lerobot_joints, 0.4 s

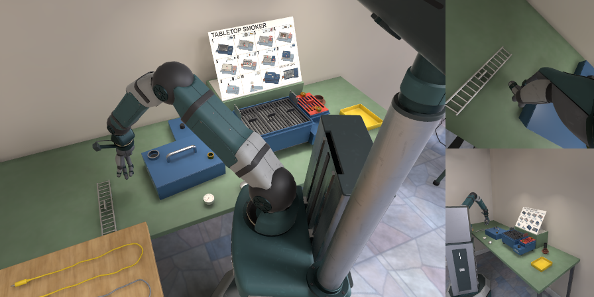R joints 29 46 90 37 38, 558 -239 136, -15 51 -85, 36 -77 -53, 0, tips 47 63 109, 21 47 121, 5 41 112. Torso joints 650. Base. Camera 132 456 960, 7 -72 -69, -100 -7 -3
{"j1.pos": 29.1, "j2.pos": 45.9, "j3.pos": 90.4, "j4.pos": 37.1, "j5.pos": 38.3, "grip.pos": 0, "thumb_x.pos": 46.6, "thumb_y.pos": 63.0, "thumb_z.pos": 108.8, "index_x.pos": 20.9, "index_y.pos": 46.9, "index_z.pos": 121.0, "middle_x.pos": 5.2, "middle_y.pos": 41.3, "middle_z.pos": 112.1, "t1.pos": 649.5, "forward.pos": 0.0, "left.pos": 0.0, "turn_left.pos": 0.0}

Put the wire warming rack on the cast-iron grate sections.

{"j1.pos": 22.0, "j2.pos": 59.7, "j3.pos": 70.4, "j4.pos": 48.7, "j5.pos": 48.1, "grip.pos": 0, "thumb_x.pos": 46.3, "thumb_y.pos": 63.1, "thumb_z.pos": 108.9, "index_x.pos": 20.7, "index_y.pos": 47.6, "index_z.pos": 121.7, "middle_x.pos": 5.3, "middle_y.pos": 41.3, "middle_z.pos": 112.1, "t1.pos": 649.5, "forward.pos": -0.3, "left.pos": 0.0, "turn_left.pos": 0.0}
